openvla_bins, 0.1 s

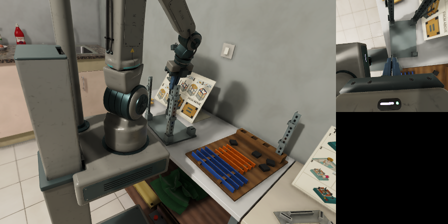R 22 -117 846, -27 71 65, 84 -16 52, 3. Base. Camera 604, 11 -88 -47

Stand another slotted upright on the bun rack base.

128 130 128 128 128 128 0 128 128 128
